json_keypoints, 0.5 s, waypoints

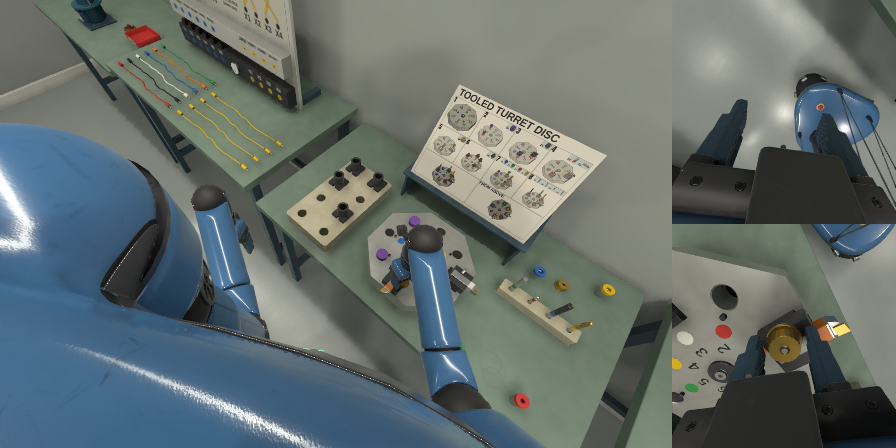R 453 14 945, 0 0 -100, -79 61 0, 45. L 314 488 956, 0 0 -100, 25 -97 0, 74. Base. Head 28 58. Camera 91 33 1742, 46 25 -85, 48 -88 0
{"right": {"points": [453.3, 13.4, 1065.1, 478.7, -6.2, 945.0, 427.0, 33.3, 945.2]}, "left": {"points": [313.6, 487.0, 1075.9, 325.9, 441.9, 955.7, 302.2, 533.2, 956.0]}, "base": [0.0, 0.0, 0.000], "head": [0.497, 1.016]}

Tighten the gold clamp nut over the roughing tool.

{"right": {"points": [453.2, 13.9, 1065.8, 482.3, 27.4, 945.7, 423.4, -0.4, 945.9]}, "left": {"points": [313.7, 487.0, 1075.8, 326.0, 441.9, 955.7, 302.2, 533.2, 956.0]}, "base": [0.2, 0.0, 0.000]}
